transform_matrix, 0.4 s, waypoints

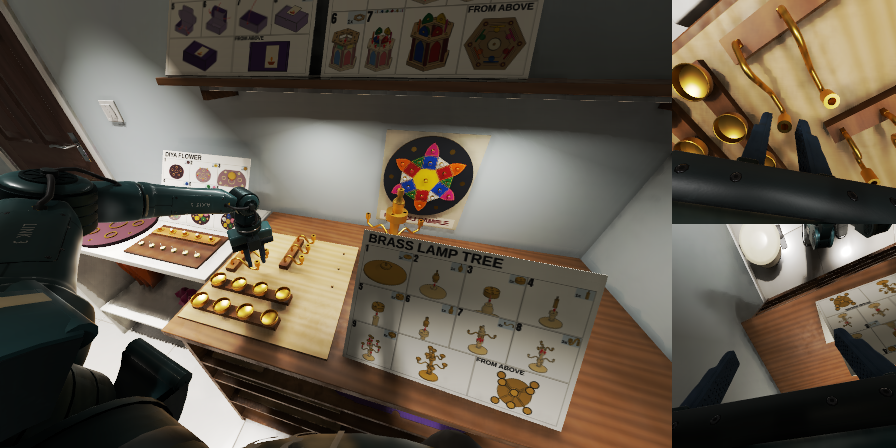R 349 -400 416, -1 0 -100, 0 100 0, 110. L 456 468 69, -1 5 -100, 82 -57 -3, 28. Base. Head 25 35. Camera 109 37 554, 74 35 -57, 42 -91 0
right matrix: -1.000 0.000 -0.015 0.349 0.000 1.000 -0.002 -0.400 0.015 -0.002 -1.000 0.416; gripper: 0.110
left matrix: 0.574 0.819 -0.007 0.456 0.818 -0.573 0.048 0.468 0.035 -0.034 -0.999 0.069; gripper: 0.028
base: 0.000 0.000 0.000
head: 0.437 0.612

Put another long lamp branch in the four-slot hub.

right matrix: -1.000 0.000 -0.014 0.349 0.000 1.000 -0.002 -0.400 0.014 -0.002 -1.000 0.417
left matrix: 0.574 0.819 -0.005 0.456 0.818 -0.573 0.048 0.467 0.036 -0.032 -0.999 0.058
head: 0.434 0.612
